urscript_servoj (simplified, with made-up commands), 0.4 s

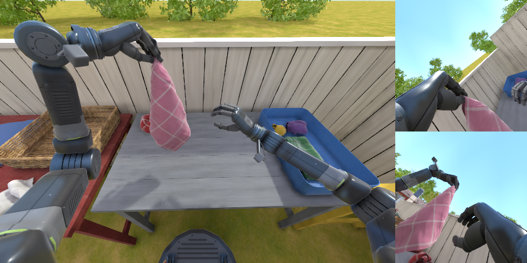R joints 44 51 -55 104 15 26 50, 497 -73 1045, 43 84 -32, 15 28 95, 34, tips 15 22 124, 21 71 126, 4 71 125, -13 72 122, -28 74 109. L joints 63 23 -6 108 67 -79 -2, 518 119 1256, 47 -53 -71, -47 53 -71, 0, tips 15 -44 124, 22 -51 126, 6 -50 127, -12 -47 122, -27 -49 110. Torso joints 290. Base. Head 0 43. Camera 96 0 1382, 70 0 -71, 0 -100 0
right: servoj([0.7671, 0.8886, -0.9603, 1.8087, 0.2637, 0.4512, 0.8693])
right: rq_move(165)
right: set_thumb([0.015, 0.022, 0.124])
right: set_index([0.021, 0.071, 0.126])
right: set_middle([0.004, 0.071, 0.125])
right: set_ring([-0.013, 0.072, 0.122])
right: set_little([-0.028, 0.074, 0.109])
left: servoj([1.1057, 0.3977, -0.1125, 1.8896, 1.1758, -1.3812, -0.0406])
left: rq_move(255)
left: set_thumb([0.015, -0.044, 0.124])
left: set_index([0.022, -0.051, 0.126])
left: set_middle([0.006, -0.050, 0.127])
left: set_ring([-0.012, -0.047, 0.122])
left: set_little([-0.027, -0.049, 0.110])
set_torso([0.290])
set_base([0.000, 0.000, 0.0000])
set_head([-0.0004, 0.7496])

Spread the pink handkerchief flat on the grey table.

right: servoj([0.7291, 0.8363, -0.9447, 1.7254, 0.2723, 0.6260, 0.8573])
right: rq_move(164)
right: set_little([-0.027, 0.074, 0.109])
left: servoj([1.1665, 0.3726, -0.0727, 1.6950, 1.4777, -1.4568, -0.2745])
left: set_thumb([0.020, -0.078, 0.105])
left: set_index([0.019, -0.029, 0.116])
left: set_middle([0.005, -0.037, 0.120])
set_base([0.000, 0.000, 0.0001])
